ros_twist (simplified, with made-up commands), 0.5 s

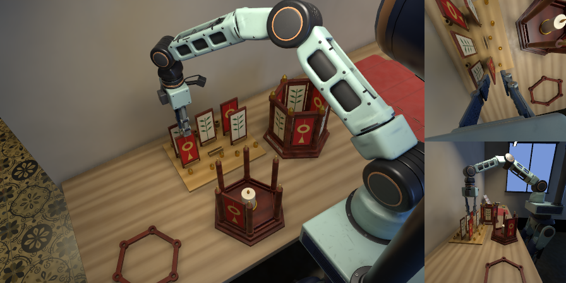R 594 239 229, -1 0 -100, -100 4 1, 32. Base. Camera -135 446 984, 61 -25 -75, -48 -87 -10

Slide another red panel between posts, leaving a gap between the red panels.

twist: {linear: {x: 0.018, y: 0.002, z: -0.022}, angular: {x: 0.00, y: 0.00, z: 0.05}}
gripper: {position: 0.032}
cmd_vel: {linear: {x: 0.000, y: 0.000}, angular: {z: 0.000}}
